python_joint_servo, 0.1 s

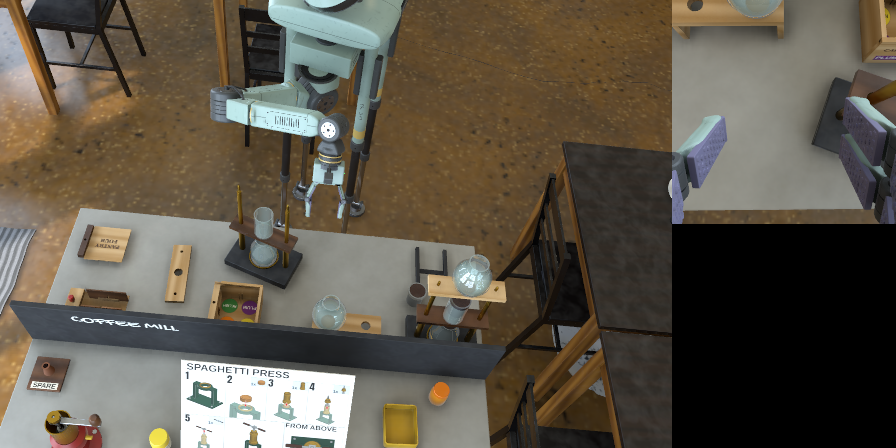R joints 39 108 -64 117 -90 93 67, 686 184 271, 49 12 -86, 25 -97 0, 76. Torso joints 618. Base. Camera 1743 442 1730, -57 -12 -81, -32 95 8
arm.servo_j([0.684, 1.885, -1.112, 2.042, -1.569, 1.616, 1.169])
arm.gripper.move(0.076)
torso.move(0.618)
base.move(0.000, 0.000, 0.000)

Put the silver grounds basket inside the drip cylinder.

arm.servo_j([0.571, 1.874, -1.183, 2.025, -1.620, 1.567, 1.183])
